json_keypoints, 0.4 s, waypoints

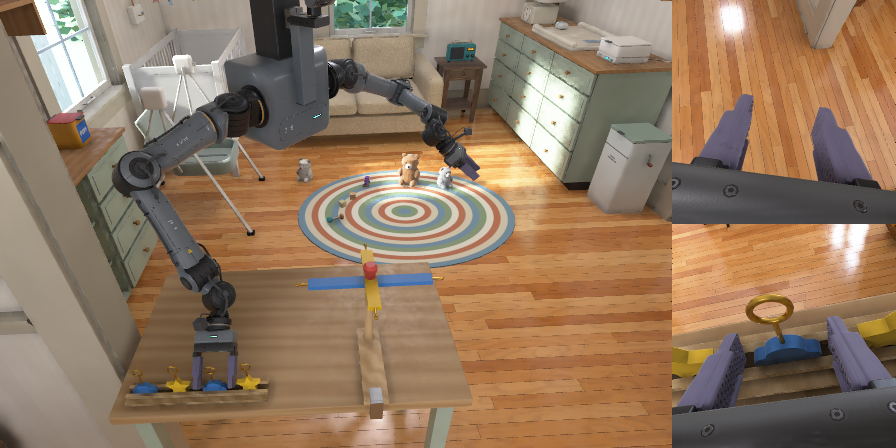R 431 -695 35, 55 -61 -58, -74 -67 0, 72. L 529 425 157, 71 32 -63, 41 -91 0, 52. Base. Camera 1071 -949 937, -54 60 -58, 76 65 -3
{"right": {"points": [365.6, -622.3, 104.6, 465.4, -664.2, 35.5, 397.4, -725.6, 35.3]}, "left": {"points": [444.2, 386.8, 232.9, 543.7, 391.9, 156.8, 514.0, 457.9, 156.9]}, "base": [0.0, 0.0, 0.000]}

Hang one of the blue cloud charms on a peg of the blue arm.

{"right": {"points": [365.6, -622.1, 104.3, 450.5, -677.9, 35.4, 412.2, -712.5, 35.5]}, "left": {"points": [444.3, 386.8, 232.9, 543.8, 391.9, 156.8, 514.1, 458.0, 156.9]}}
